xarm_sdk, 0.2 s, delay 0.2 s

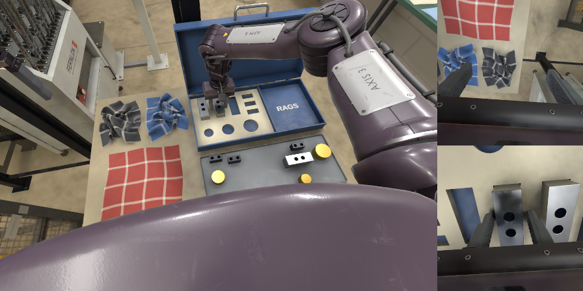R 592 -108 41, 0 0 -100, -2 100 0, 49. L 444 344 355, 0 0 -100, 0 100 0, 110. Base. Head -11 63. Camera 118 -11 637, 44 -9 -89, -20 -98 0
right.set_servo_cartesian([592.1, -107.9, 40.9, -180.0, -0.2, -179.1])
right.set_gripper_position(377)
left.set_servo_cartesian([444.5, 343.9, 355.1, -179.9, -0.1, 180.0])
left.set_gripper_position(850)
base.move(0.0, 0.0, 0.0)
head.move(-11.4, 63.1)

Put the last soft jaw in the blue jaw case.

right.set_servo_cartesian([592.5, -108.4, 52.1, -180.0, -0.2, -179.1])
left.set_servo_cartesian([444.5, 343.9, 355.3, -179.9, -0.1, 180.0])
head.move(-11.4, 63.0)
